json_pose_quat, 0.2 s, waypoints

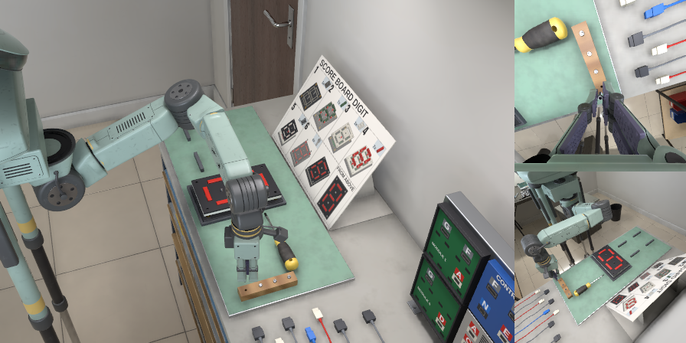R 587 -336 96, 0 0 -100, -35 -94 0, 8. Base. Camera 333 -1082 1115, 26 69 -67, 94 -34 0
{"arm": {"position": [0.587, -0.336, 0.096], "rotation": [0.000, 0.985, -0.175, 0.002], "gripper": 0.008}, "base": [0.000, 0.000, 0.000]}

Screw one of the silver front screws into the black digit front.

{"arm": {"position": [0.583, -0.260, 0.106], "rotation": [0.000, 0.997, 0.082, 0.003], "gripper": 0.000}}
